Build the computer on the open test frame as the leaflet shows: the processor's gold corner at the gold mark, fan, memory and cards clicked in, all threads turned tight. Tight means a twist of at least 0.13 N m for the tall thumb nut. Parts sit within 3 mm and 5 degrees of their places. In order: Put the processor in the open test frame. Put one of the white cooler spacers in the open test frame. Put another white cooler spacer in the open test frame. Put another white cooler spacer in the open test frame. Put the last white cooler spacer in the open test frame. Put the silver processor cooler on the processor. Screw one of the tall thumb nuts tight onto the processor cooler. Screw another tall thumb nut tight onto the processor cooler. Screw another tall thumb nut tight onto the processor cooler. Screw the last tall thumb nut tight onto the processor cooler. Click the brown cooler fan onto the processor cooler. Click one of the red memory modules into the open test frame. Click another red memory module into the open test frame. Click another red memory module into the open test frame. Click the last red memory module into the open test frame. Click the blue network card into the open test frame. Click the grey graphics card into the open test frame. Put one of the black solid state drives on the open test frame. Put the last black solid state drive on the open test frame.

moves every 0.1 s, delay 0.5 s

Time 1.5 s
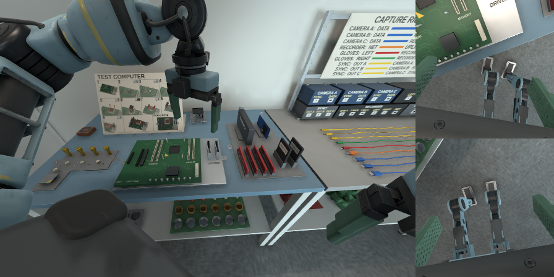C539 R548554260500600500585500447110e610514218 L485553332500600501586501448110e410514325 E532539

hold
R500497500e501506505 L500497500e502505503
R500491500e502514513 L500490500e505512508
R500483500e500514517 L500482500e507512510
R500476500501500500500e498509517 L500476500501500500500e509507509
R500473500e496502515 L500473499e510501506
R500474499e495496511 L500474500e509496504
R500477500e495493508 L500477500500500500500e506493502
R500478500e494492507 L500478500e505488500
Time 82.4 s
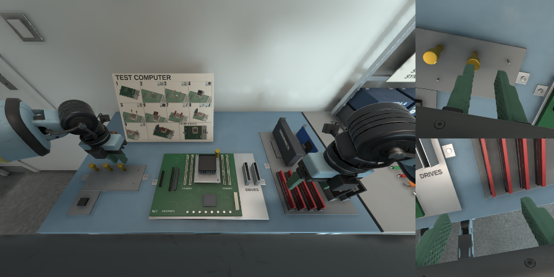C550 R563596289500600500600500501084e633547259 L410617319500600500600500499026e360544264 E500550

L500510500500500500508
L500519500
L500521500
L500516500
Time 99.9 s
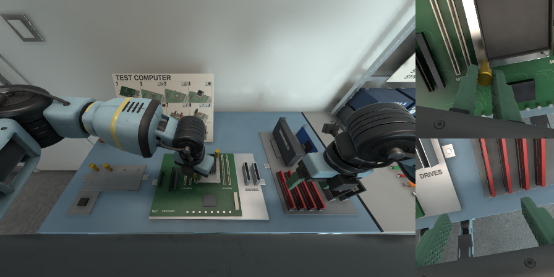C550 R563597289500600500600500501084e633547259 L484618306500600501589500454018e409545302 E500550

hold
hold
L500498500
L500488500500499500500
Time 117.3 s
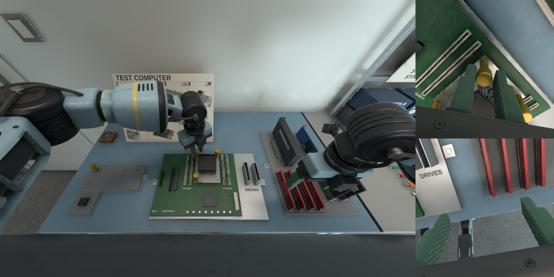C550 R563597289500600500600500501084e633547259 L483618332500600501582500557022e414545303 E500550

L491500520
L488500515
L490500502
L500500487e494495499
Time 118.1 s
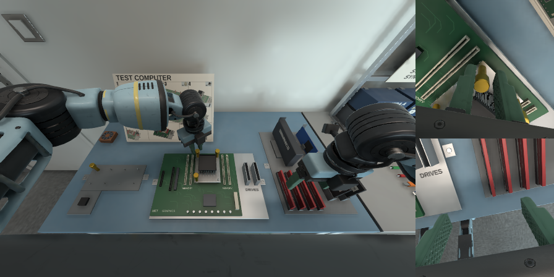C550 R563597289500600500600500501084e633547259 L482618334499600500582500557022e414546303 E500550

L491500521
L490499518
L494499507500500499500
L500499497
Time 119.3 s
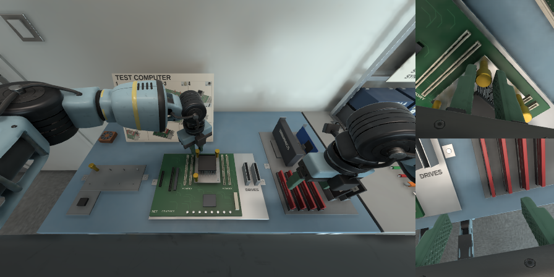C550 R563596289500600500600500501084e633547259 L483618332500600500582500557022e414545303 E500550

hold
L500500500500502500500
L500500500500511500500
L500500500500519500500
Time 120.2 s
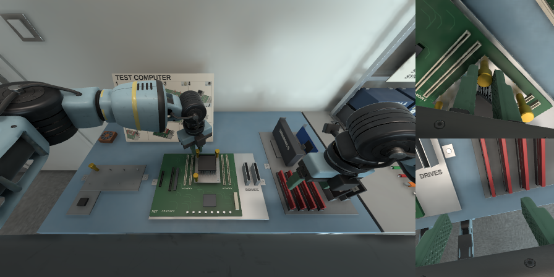C550 R563596289500600500600500501084e633547259 L483618332500600500586500551018e414545303 E500550

L500500500500500500508
hold
hold
L500498500
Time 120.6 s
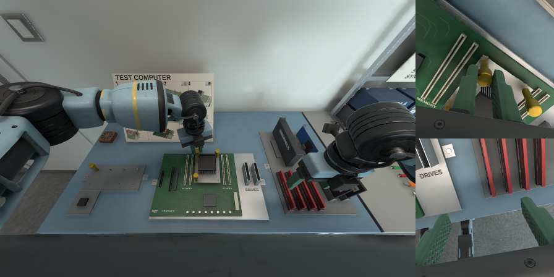C550 R563596289500600500600500501084e633547259 L483618332500600500592500540018e414545303 E500550

L500487500
L496476499500502500500
L481475497500504500500
L464480495500506500500e465486489
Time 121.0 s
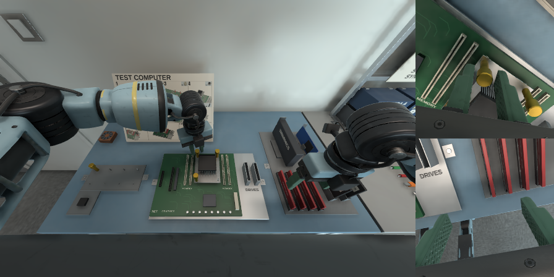C550 R563596289500600500600500501084e633547259 L483618332500600500592500540026e414545303 E500550

L453491495500506500500e458490485
L449500495500506500500e457496482
L449505494500505500500
L449505494500505500500
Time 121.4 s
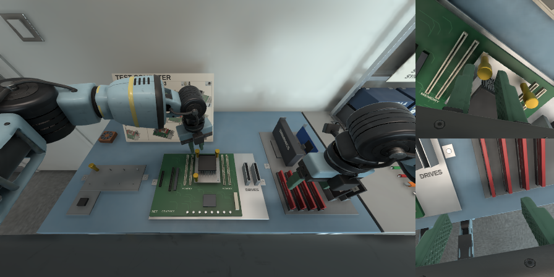C550 R563596289500600500600500501084e633546259 L482612332500600500592500539026e412542303 E500550

L449506493499505500500
L449506494500505500500
L449506494500505501500e465501471
L449506494500506501500e467500469
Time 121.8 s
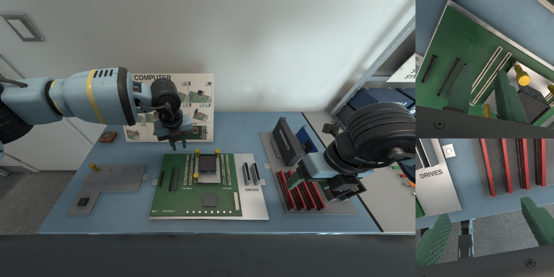C550 R563596289500600500600500501084e633547259 L467608330500600500595500532026e396538297 E500550

L449505494500506500500e471501469
L449505494500505500500
L448506494500505500500
L448506495500505501500
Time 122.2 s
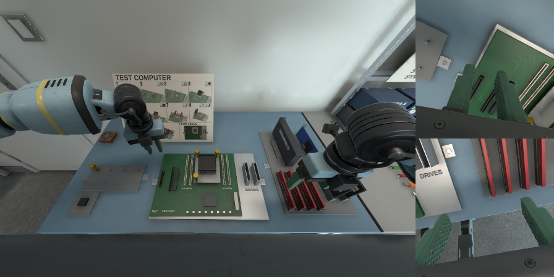C550 R563597289500600500600500501084e633547259 L442610327501600501597499524026e378540285 E500550

L449506495500505501500
L450505494500505500500
L450505494500505500500
L452505494500505500500e489500475
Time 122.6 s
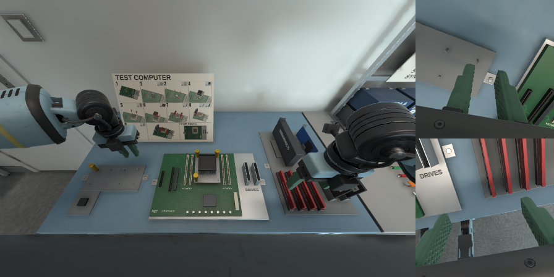C550 R563596289500600500600500501084e633547259 L420612323501600500599499515026e365541271 E500550

L461505496500504500500
L473503498500503501500
L486501499
L495500499
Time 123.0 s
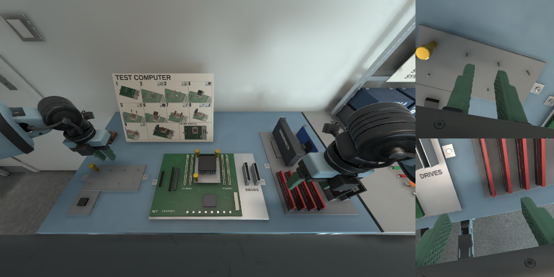C550 R563596289500600500600500501084e633547259 L397615321500600500600500508026e356543257 E500550

hold
hold
hold
L501510501500500500508
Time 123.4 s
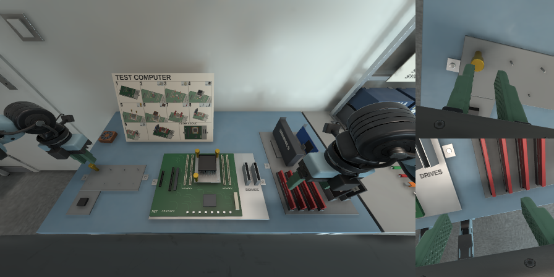C550 R563596289500600500600500501084e633546259 L381617318500600500600500501026e353543249 E500550

L501519501
L500521500
L500517500
L500509500
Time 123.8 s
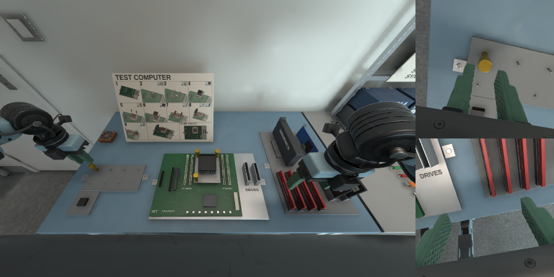C550 R563596289500600500600500501084e633546259 L379617318500600500600500501026e353543248 E500550

L500503500
hold
hold
L500500500500500500466
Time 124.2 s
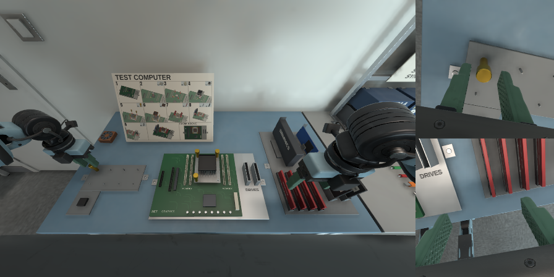C550 R563596289500600500600500501084e633546259 L380623318500600500600500501034e353545250 E500550

hold
hold
hold
hold
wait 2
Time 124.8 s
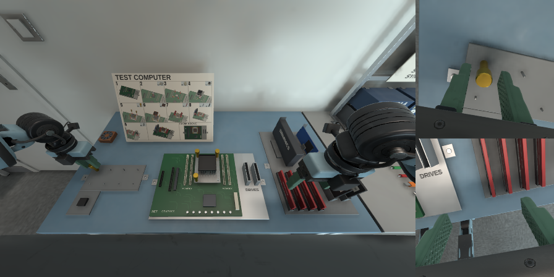C550 R563596289500600500600500501084e633546259 L380625318500600500600500501030e353545250 E500550

hold
L500487500500499500500
L502474499500497500500
L513466498500492500500
L526464497500487500500
L539470496500487500500e504490510
L548481494499488500500e507490517
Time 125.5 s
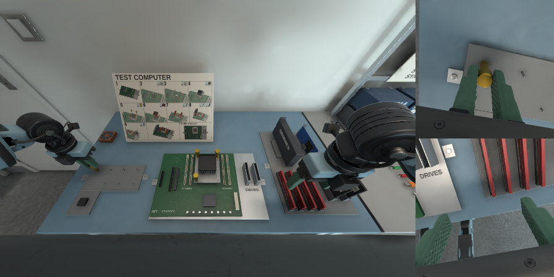C550 R563596289500600500600500501084e633546259 L380625318500600500600500501018e353545250 E500550

L552490494499489500500e510493523
L553495494499490499500e512495526
L554497494500489499500
L554497493500489500500
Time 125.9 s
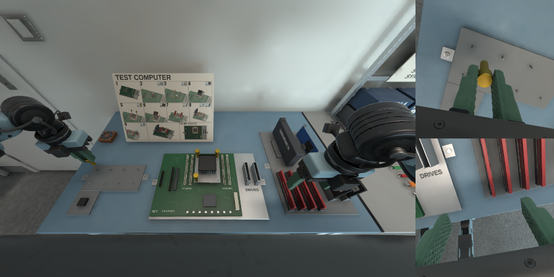C550 R563596289500600500600500501084e633547259 L387610318499600501599500515018e353543249 E500550

L554497493500489500500
L554497494500489499500e525495534
L554497494500489499500e528493534
L554497494499489500500e532493535
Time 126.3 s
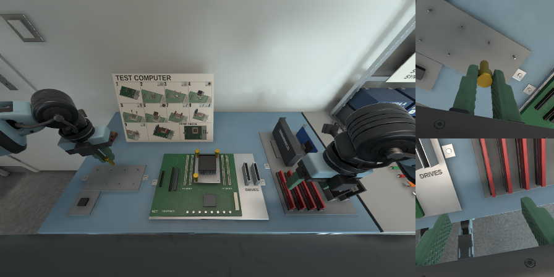C550 R563597289500600500600500501084e633546259 L410606315500600500595500531018e357540258 E500550

L554498494499489500500
L554498494500489500500
L554497494500489500500
L554497494500489499500e546497528
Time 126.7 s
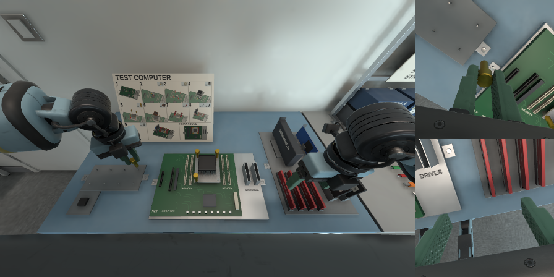C550 R563596289500600500600500501084e633547259 L433605313500600501589500546018e366538273 E500550

L554497494500489499500e546494524
L554497494501489500500e548496521
L554496494501489500500e551499518
L553499494500489500500e552502515
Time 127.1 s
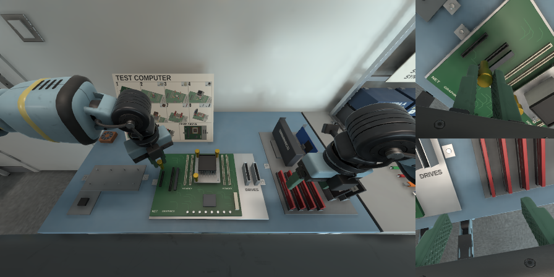C550 R563597289500600500600500501084e633547259 L457604311499600500580501560018e382537288 E500550

L552505494500489499500e550504511
L548511495500489499500
L531518497500490499500
L513521499500493500500
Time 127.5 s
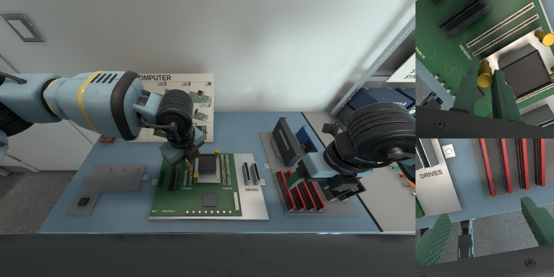C550 R563597289500600500600500501084e633547259 L478603309499600500570500571018e403535299 E500550

L503514501
hold
hold
hold
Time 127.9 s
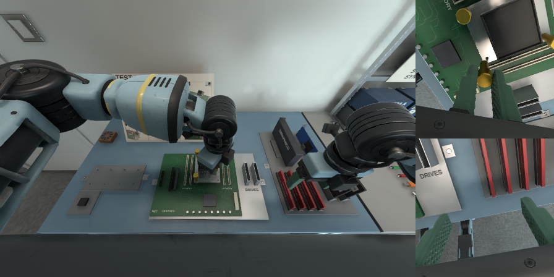C550 R563597289500600500600500501084e633547259 L502606306500600500556500583018e424536304 E500550

L499504500
L499508500
L500509500
L501508501
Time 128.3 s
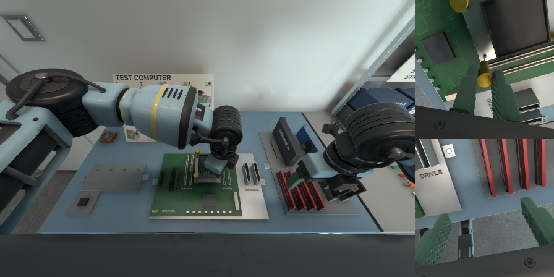C550 R563597289500600500600500501084e633547259 L504611306500600500552500585018e429540305 E500550

L500508500
L500508500
L500507500
L500506501500503500500
L500504501500523499500
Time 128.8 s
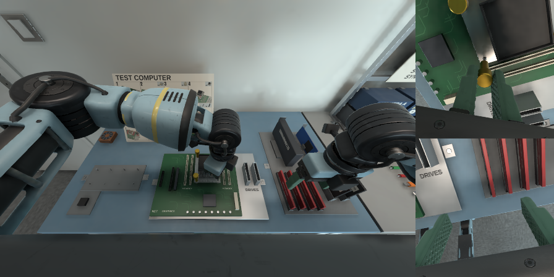C550 R563597289500600500600500501084e633547259 L503613306499600500552500585018e429541305 E500550

L500501501501540499500
L501501501500531500500
L500501501500512500500
hold
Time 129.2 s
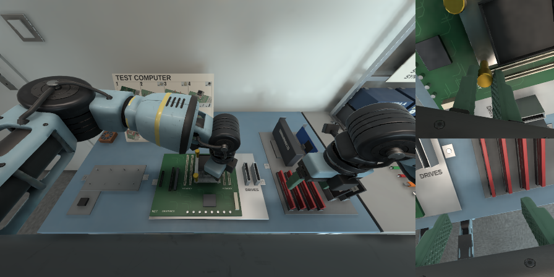C550 R563597289500600500600500501084e633547259 L504617306499600500552500585018e429543305 E500550

hold
L502501495500500500510
L503501491500500500504e504497500
L507501494
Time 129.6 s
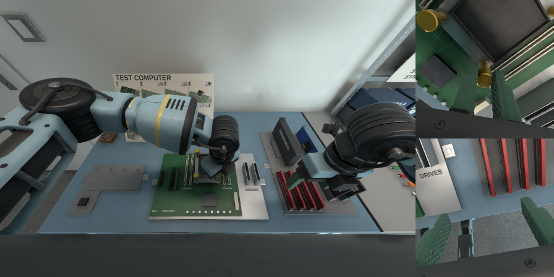C550 R563597289500600500600500501084e633547259 L503618306500600500581500558018e429544305 E500550

L509500502
L500500512
L492499520
L488499515
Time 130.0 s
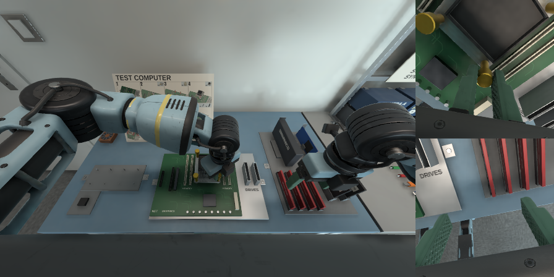C550 R563597289500600500600500501084e633547259 L503618306500600500582500557018e429544305 E500550

L491500502
L500500488
L510500480
L513500485
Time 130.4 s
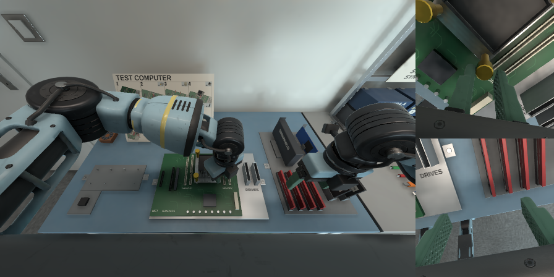C550 R563597289500600500600500501084e633547259 L506618305499600499583501556023e431544305 E500550

L511500499
L500500514
L491500521
L488500516
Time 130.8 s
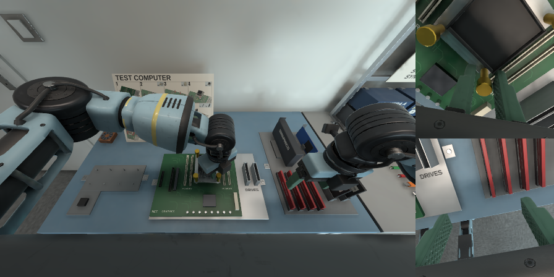C550 R563597289500600500600500501084e633547258 L502618307500600501582500557023e427544305 E500550

L491500502
L500500487
L510500480
L513500485
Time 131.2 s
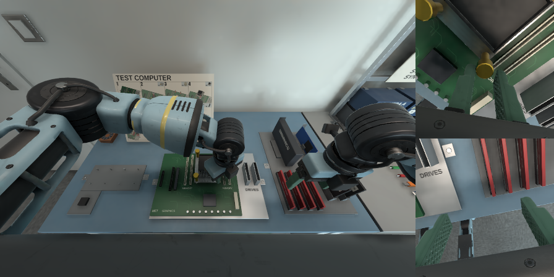C550 R563597289500600500600500501084e633547259 L506618304499600500583501556023e431544305 E500550

L510500499
L500499514
L491500521
L488500516e487495500
